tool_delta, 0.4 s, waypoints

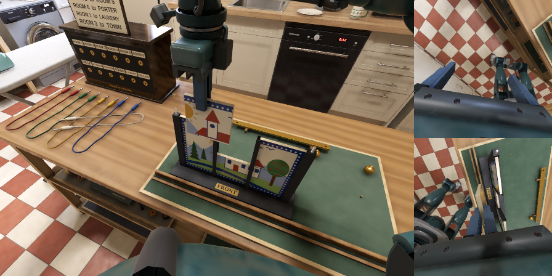R -7 219 316, 1 100 0, 39 0 92, 7. L -420 203 129, 0 100 0, 98 0 19, 110. Base. Head -11 45. Camera 1337, 0 71 71, 100 0 0

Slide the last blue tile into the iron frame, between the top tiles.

R452553483500500500493 L500500500 B500500500 E501500
